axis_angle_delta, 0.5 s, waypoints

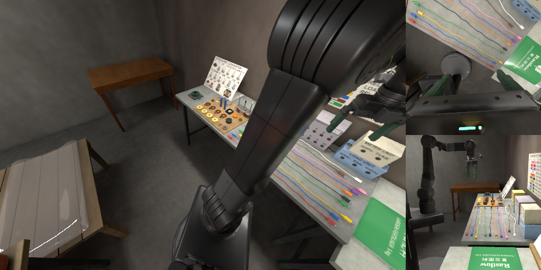R 351 -342 402, 0 0 -100, 0 -100 0, 110. Base. Head 18 47. Camera -93 23 718, 65 21 -73, 31 -95 0

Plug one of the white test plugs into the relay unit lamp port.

position: 0.0 0.0 0.0
base: 4.2 -5.1 13.8
